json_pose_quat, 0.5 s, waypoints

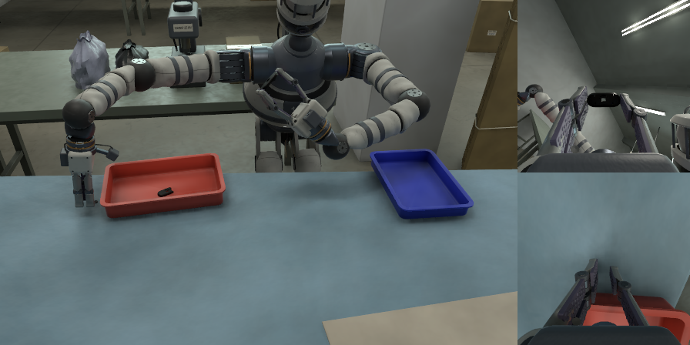R 451 -616 40, 8 -14 -99, -99 -13 -6, 20. L 421 -130 313, -12 -70 70, -39 69 61, 53. Camera 1361 -265 722, -82 9 -57, 11 99 0
{"right": {"position": [0.451, -0.616, 0.040], "rotation": [0.027, 0.748, -0.659, 0.075], "gripper": 0.020}, "left": {"position": [0.421, -0.130, 0.313], "rotation": [0.909, 0.362, -0.132, 0.160], "gripper": 0.053}}

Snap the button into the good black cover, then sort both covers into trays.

{"right": {"position": [0.427, -0.607, 0.036], "rotation": [0.005, 0.628, -0.778, 0.010]}, "left": {"position": [0.422, -0.130, 0.313], "gripper": 0.044}}
